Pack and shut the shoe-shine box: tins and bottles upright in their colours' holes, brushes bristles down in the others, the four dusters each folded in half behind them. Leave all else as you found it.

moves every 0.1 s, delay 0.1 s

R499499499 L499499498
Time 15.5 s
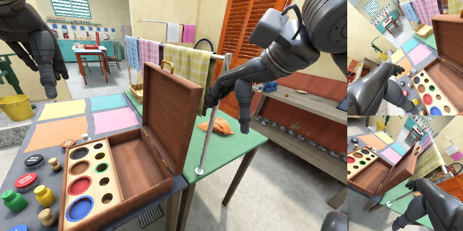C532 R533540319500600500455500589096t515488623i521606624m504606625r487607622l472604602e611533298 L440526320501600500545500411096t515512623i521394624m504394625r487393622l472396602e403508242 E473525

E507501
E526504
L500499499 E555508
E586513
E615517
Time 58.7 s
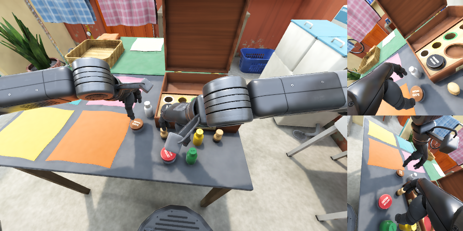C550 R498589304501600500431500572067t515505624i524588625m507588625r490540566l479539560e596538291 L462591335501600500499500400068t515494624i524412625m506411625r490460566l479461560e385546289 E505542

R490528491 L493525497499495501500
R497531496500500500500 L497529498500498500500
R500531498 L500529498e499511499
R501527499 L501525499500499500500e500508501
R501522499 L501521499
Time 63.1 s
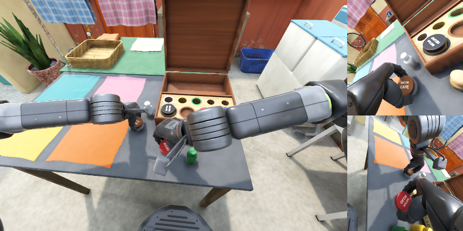C550 R494598301500600500430500571049t515514624i524578626m506579625r490542556l478542551e590544295 L460611334500600500502500400048t515484624i524421625m506421625r490457556l478458551e384555287 E505542

R509471508 L501490499500504500500
R517481516500502500500 L502490499500504500500
R522489521500503501500 L502489500500504500500
R524495524500503501500 L501488500500505500500
R524499523500502500500 L500487499500505500500
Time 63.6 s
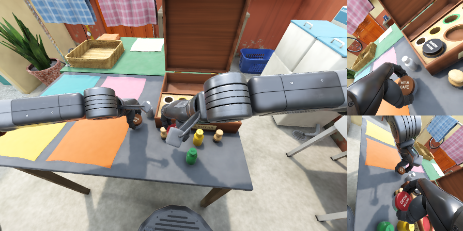C550 R502588309500600500432500573049t515514624i524578626m506579625r490543556l478542551e597538291 L460606334500600500495500400048t515484624i524421625m506421625r490457556l478458551e383553286 E505542

R524499523500502500500 L500486499501505500500
R524499523500503500500 L501486499500505500500
R525499524 L501487499500505500500
R524499523500502500500e512501490 L500488499500505500500
R524499523501503500500 L500489499500505500500e497492496
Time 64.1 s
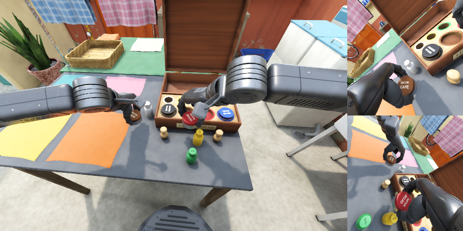C550 R515588322500600499435500576049t515514624i524578626m506579625r490543556l478542551e607541284 L460600334500600500485500401048t515484624i524421625m506421625r490457556l478458551e381551284 E505542

R524498523501503500500 L500489499500504500500
R524499523500503500500 L501490499500504500500
R524500523500503500500 L501491499500503500500
R522503522500503500500 L500492499500503500500
R518507518 L500492499500503500500
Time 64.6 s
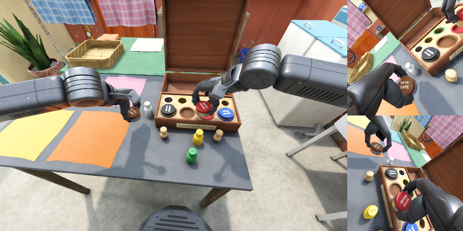C550 R527588335500600500439500579049t515514624i524578626m506579625r490543556l478542551e612543280 L460595334500600500478500402048t515484624i524421625m506421625r490457556l478458551e380548282 E505542

R513513512 L500493499500502500500
R508515507 L500494499500502500500
R503515503 L500495499500502500500
R501511501 L500495499
R500507499 L500496499501501500500
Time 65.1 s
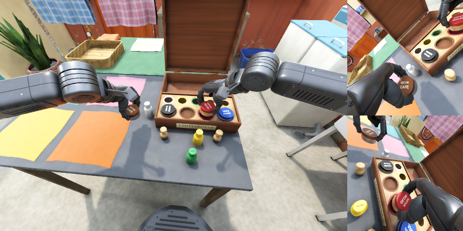C550 R532596340500600499440500580049t515514624i524578626m506579625r490543556l478542551e613547279 L460592334500600499474500403048t515484624i524421625m506421625r490457556l478458551e379547281 E505542

R500503499 L500497499
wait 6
L500499499
hold
hold
R501499499
R501500499
R501502499
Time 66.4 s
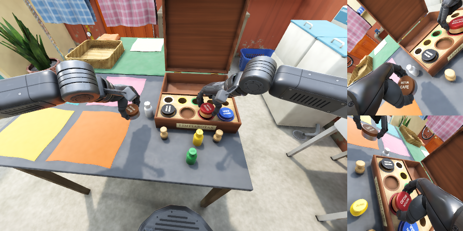C550 R532598340500600500440500580049t515514624i524578626m506579625r490543556l478542551e614548279 L460592334500600500473500404048t515484624i524421625m506421625r490457556l478458551e379547281 E505542

R501503499
R501503499
R501503499
R500503499
R500504499e499498501
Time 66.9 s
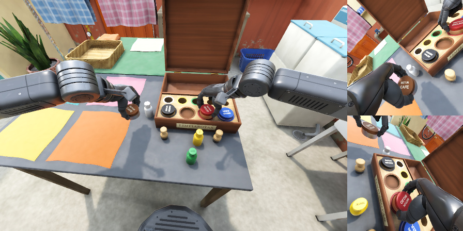C550 R533600340500600500440500580049t515514624i524578626m506579625r490543556l478542551e614549279 L460592334500600500473500404048t515484624i524421625m506421625r490457556l478458551e379547281 E505542

R500503499
R500502499
R500502499 Li500508499
hold
hold
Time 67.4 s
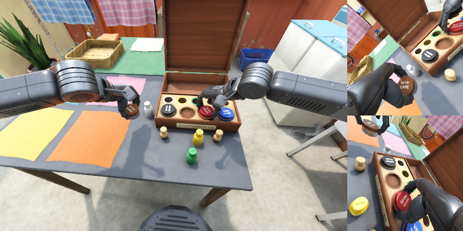C550 R532602340500600500440500580049t515514624i524578626m506579625r490543556l478542551e614549279 L460592334500600500473500404048t515484624i524421625m506421625r490457556l478458551e379547281 E505542

hold
R501499499t501509499i500495499m500495499
Rt501500500i500499500m500499500
Rt500499500i500501500m500501500
R500499499t500499500i500502500m500502500
Rt500499500i500503500m500503500
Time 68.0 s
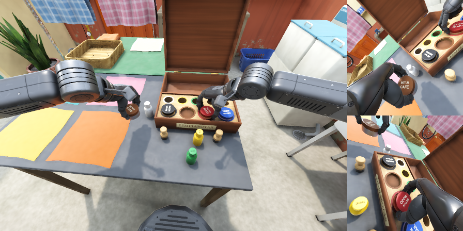C550 R533602340500600500440500580053t515512624i524580626m506580625r490543556l478542551e614549279 L460592334500600500473500404048t515484624i524421625m506421625r490457556l478458551e379547281 E505542

Rt500498500i500503500m500503500
Rt500496500i500504500m500504500r500499504l500498503
Rt500497500l500499503
Rr500498507l501498506
Rl500499504
Rr499501503l500500503
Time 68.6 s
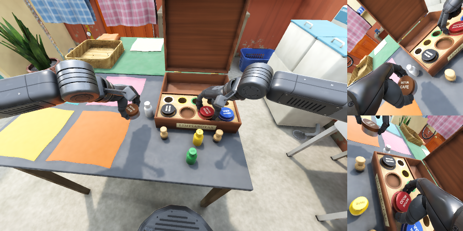C550 R532602340500600500440500580061t515508624i524584626m506585625r490541560l478540554e614549279 L460592334500600500473500404048t515484624i524421625m506421625r490457556l478458551e379547281 E505542

Rr500500502l500500502
Rr500500502
Rr500499502
Rt500501500l501500501
R500498499r500499501 L502499499500501500500
R500497499 L504499500500502500500
R500494499l500499501 L507498501500503500500
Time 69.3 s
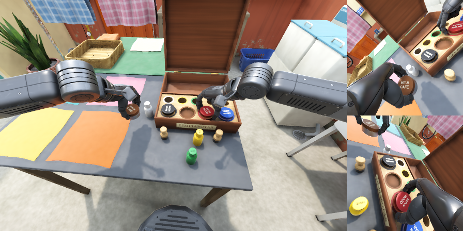C550 R532602340500600500440500580061t515509624i524584626m506585625r490540566l479540559e614549279 L460592334500600500473500404048t515484624i524421625m506421625r490457556l478458551e379547281 E505542

R501492499 L510498503500504500500
R501490499 L514498504500505500500
R500487499 L518497504500506500500
R500484498t500506500i500495500m500494500 L520497505500507500500
R499482497t500510500i500490500m500490500 L523497506500509500500
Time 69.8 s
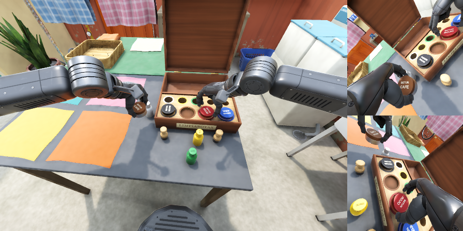C550 R532597340500600500440500580060t515509624i524584626m506585625r490540566l478539560e614548279 L467591336500600500464500407048t515484624i524421625m506421625r490457556l478458551e383547286 E505542

R497482492t500505500i499498500m500498500l500500499 L526497507500510500500
R495484486500498500500t499500500i500499500m500499500l501500500 L529497508500511500500e520495518
R493487481500497500500t500503500i500497500m500497500 L530497509501512500500
R491493477500496500500t500505499m500495499 L530496508501512500500
R490497474500496500500t500501500i500498500m500498500 L530497508500512500500
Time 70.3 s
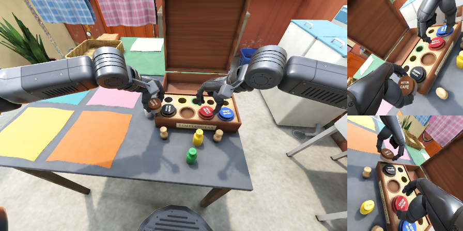C550 R530589334500600500438500578045t515517624i524577626m506577625r490540566l479539560e614544277 L482590341500600500446500416048t515484624i524421625m506421625r490457556l478458551e392545295 E505542

R489499473500496500500t500502500i500498500m500499500 L530496508500512500500
R489500473500495500500t500508499i499495499m500496499r500501498l500501498e501496498 L531496506500511499500
R489501474500495500500t500502500i500498500m500499500r500501500l500501500 L531497503501509499500
R491505476500496500500t500499500i500501500 L530498499501506500500
R492511480500497500500r500500501l500500501 L530499497500504500500
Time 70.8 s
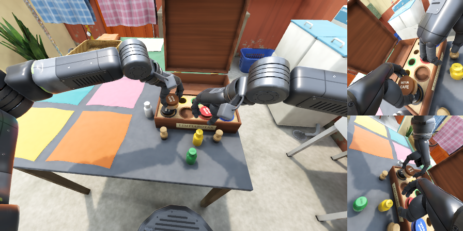C550 R524590320500600500431500573035t515522624i524573625m506573625r490541565l479540559e615543276 L498589344500600500431500428048t515484624i524421625m506421625r490457556l478458551e404546303 E505542

R494515486i500501500 L529501495500504500500e522497510
R497517493 L525504495500504500500t502482498i498508500m500509498
R499516497 L519507496
R499515499 L512511497501501499500
R499512499 L507513498
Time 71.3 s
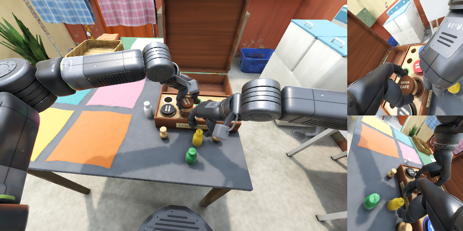C550 R522598316500600500430500572039t515520624i524574625m506574625r490541566l479540559e615547277 L512592342499600499426499432048t516484625i524421626m506421625r490457556l478458551e416545308 E505542

R499510499 L502511498
R500507499 L500508499500500500500
R500505499 L500505499
L500502499
hold
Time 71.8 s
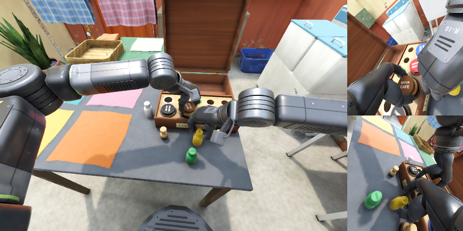C550 R522603316500600500430500572039t515520624i524574625m506574625r490541566l479540559e615550277 L513597342500600500426500433048t516484625i524421626m506421625r490457556l478458551e418549309 E505542

R499499499 L499499499
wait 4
R499499499 Lt500483497
hold
R499499499
hold
R499499499 L499498499
hold
L498499499
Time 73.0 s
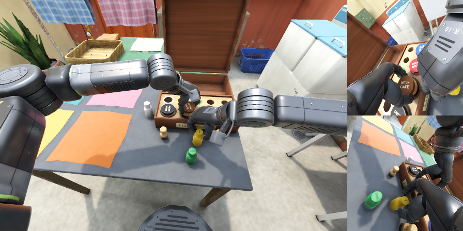C550 R522603316500600500430500572039t515520624i524574625m506574625r490541566l479540559e615550277 L513597342500600500426500432048t516484625i524421626m506421625r490457556l478458551e417549309 E505542

L498501500
L498502500
L499503499
L499504499
L499505499
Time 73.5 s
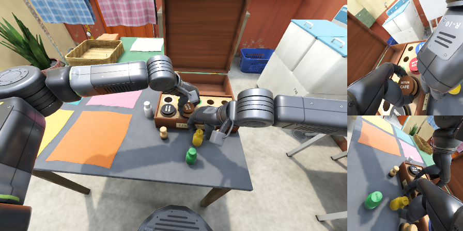C550 R522603316500600500430500572039t515520624i524574625m506574625r490541566l479540559e615550277 L512599342500600500426500432048t516484625i524421626m506421625r490457556l478458551e417550309 E505542

L499505499
L499504499
L499503499
L500501499
L500500499
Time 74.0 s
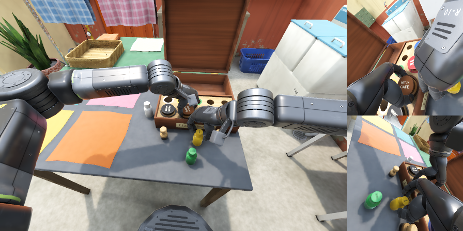C550 R522603316500600500430500572039t515520624i524574625m506574625r490541566l479540559e615550277 L512602342500600500426500432048t516484625i523421626m506421625r490457556l478458551e417551309 E505542

hold
hold
Rt500505500i500495500m500495500 Lt500491499i500504500m500504500
Lt500501500i500501500m500501500
Ri500495500m500495500 Li500499500m500499500
Rt500503500i500495500m500495500 Lt500501500i500498500m500498500
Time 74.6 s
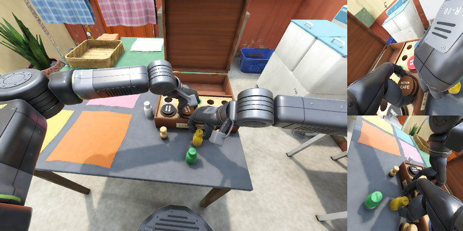C550 R522603316500600500430500572031t515524624i524570625m506570625r490541566l479540559e615550277 L512602342500600500426500432051t515486625i524421626m506421625r490457556l478458551e417551309 E505542

Rt500503500i500495500m500495500 Lt500501500i500497500m500497500
Rt500503500i500495500m500495500 Lt500502500i500496500m500497500
Rt500503500i500495500m500495500 Lt500505500i500494500m500495500r500502503l501502502
Rt500503500i500495500m500495500 Lr500503504l500501502
Rt500501500i500494500m500497500 Li500496499r500502506l500501504
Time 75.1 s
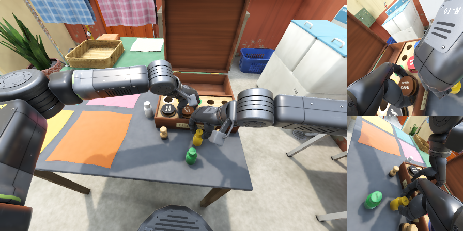C550 R522603316500600500430500572021t515527624i524563626m506563626r490541566l479540559e615550277 L512602342500600500426500432059t515490625i524415626m506416625r490458558l478459552e417552309 E505542

Ri500498499m500499499 Lt500501500i500499500l500501503
Rt500508498i499497498m500497498r500500499l500500499 Li500501500l501502504
Rt501514496i499496498m500495497r500500497l500500497 Li500502500m500499500r500500502l501501503
Li500501500m500501500r500500504l501501504
Rt501512497i499495499m499494498r500500497l501500497 Lt500496500i500501500m500502500r500500503
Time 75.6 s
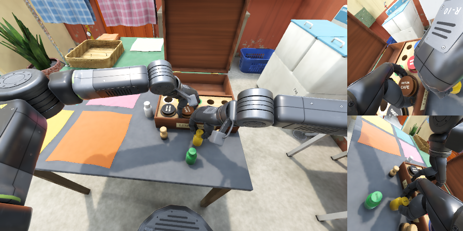C550 R522603316500600500430500572018t515528624i524561625m507562625r490541564l479540558e615550277 L512602342500600500426500432061t515491625i524415626m506414625r490460563l479461557e417551309 E505542

Ri499494498r500500497l501501498 Lt500490499i500503500m500505499r500500499l500500499
Rl501501498 Lt501486499i500506500m500507499r500500497l501500497
Rt501512497r500500497l500500498 Lt500504500i500499500m500499500r500500501l500500501
Lt500509500i500498500m500497501r500500502l500500502
Rr500501497l500500498 Lt500510500i500497500
